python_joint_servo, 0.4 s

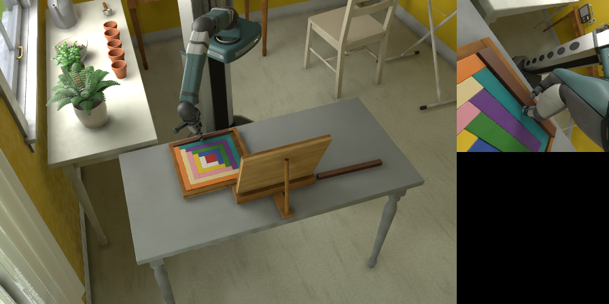R joints 68 61 70 77 141, 262 -484 802, 36 12 -93, -77 59 -23, 10, tips 15 28 124, 15 63 125, 7 44 65. Torso joints 620. Base. Camera 1323 -1522 2216, -46 53 -72, 79 61 -5
arm.servo_j([1.193, 1.069, 1.229, 1.346, 2.462])
arm.gripper.move(0.010)
arm.move_thumb(0.015, 0.028, 0.124)
arm.move_index(0.015, 0.063, 0.125)
arm.move_middle(0.007, 0.044, 0.065)
torso.move(0.620)
base.move(0.000, 0.000, 0.000)

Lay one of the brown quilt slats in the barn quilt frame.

arm.servo_j([1.197, 1.068, 1.231, 1.344, 2.458])
arm.gripper.move(0.000)
arm.move_thumb(0.016, 0.032, 0.123)
arm.move_index(0.016, 0.059, 0.125)
arm.move_middle(0.007, 0.044, 0.064)
base.move(0.000, 0.000, -0.001)
